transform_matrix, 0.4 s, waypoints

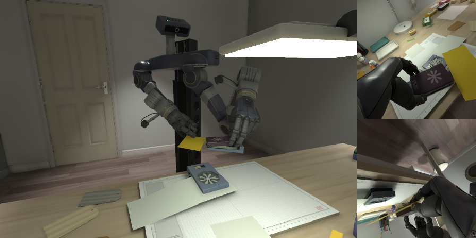R 362 390 832, 35 93 -13, -65 14 -75, 0, tips 13 43 124, 21 50 126, 6 45 63, -10 43 56, -22 42 51. L 342 530 843, 18 -23 -96, -82 -57 -1, 49, tips 16 -16 124, 24 -80 125, 6 -80 125, -10 -43 56, -22 -42 51. Camera 861 749 1024, -75 -63 -20, -64 77 -3
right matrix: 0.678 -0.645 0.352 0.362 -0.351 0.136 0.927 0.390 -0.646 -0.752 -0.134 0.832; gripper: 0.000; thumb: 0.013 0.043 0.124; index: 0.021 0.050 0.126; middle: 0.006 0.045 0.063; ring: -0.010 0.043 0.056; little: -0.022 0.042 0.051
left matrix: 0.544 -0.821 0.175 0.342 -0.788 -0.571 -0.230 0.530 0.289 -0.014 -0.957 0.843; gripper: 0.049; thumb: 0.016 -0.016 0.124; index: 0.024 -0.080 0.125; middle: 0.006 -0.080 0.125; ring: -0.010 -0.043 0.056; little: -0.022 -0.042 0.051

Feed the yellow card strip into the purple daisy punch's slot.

right matrix: 0.678 -0.646 0.352 0.361 -0.350 0.137 0.927 0.392 -0.646 -0.751 -0.133 0.832; thumb: 0.016 0.059 0.119; index: 0.019 0.035 0.119; ring: -0.010 0.044 0.056; little: -0.021 0.041 0.051
left matrix: 0.543 -0.821 0.176 0.342 -0.788 -0.571 -0.230 0.530 0.290 -0.014 -0.957 0.844; gripper: 0.034; thumb: 0.020 -0.060 0.108; index: 0.022 -0.056 0.121; middle: 0.006 -0.057 0.118; ring: -0.010 -0.044 0.056; little: -0.021 -0.041 0.052
